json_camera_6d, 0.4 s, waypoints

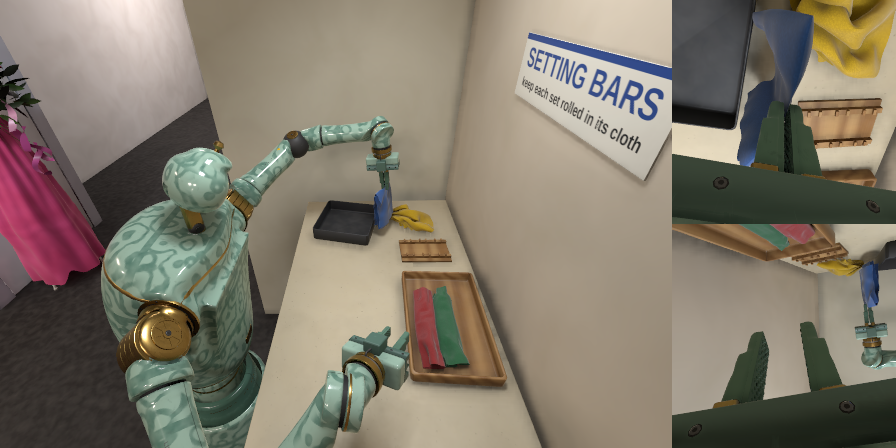R 120 225 668, 53 -18 83, -85 -11 52, 29. L 181 -139 1220, 16 83 53, 95 1 -31, 3. Base. Camera 786, -5 -82 -57
{"right": {"position": [0.120, 0.225, 0.668], "rotation": [0.000, 0.976, 0.216, -0.848, -0.115, 0.518], "gripper": 0.029}, "left": {"position": [0.181, -0.139, 1.220], "rotation": [0.261, -0.555, 0.790, 0.951, 0.009, -0.308], "gripper": 0.003}, "base": [0.000, 0.000, 0.000]}

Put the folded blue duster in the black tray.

{"right": {"position": [0.120, 0.226, 0.668], "rotation": [0.000, 0.976, 0.216, -0.848, -0.115, 0.518], "gripper": 0.029}, "left": {"position": [0.187, -0.116, 1.235], "rotation": [0.261, -0.557, 0.788, 0.960, 0.061, -0.274], "gripper": 0.002}, "base": [0.000, 0.000, 0.000]}
